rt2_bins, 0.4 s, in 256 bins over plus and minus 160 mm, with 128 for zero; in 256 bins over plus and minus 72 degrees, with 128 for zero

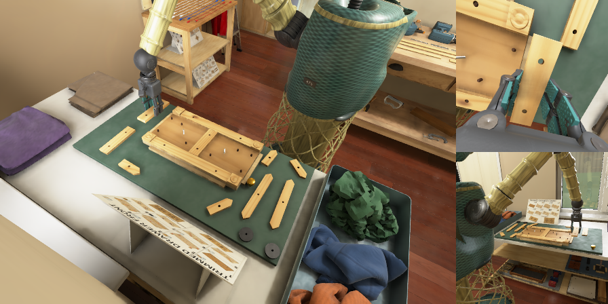R 707 -465 107, 4 0 -100, 26 -97 1, 44. Base. Camera 1118 338 825, -50 -41 -76, -69 72 7

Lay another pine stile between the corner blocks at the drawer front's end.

0 120 167 117 129 125 128 177 128 128 128
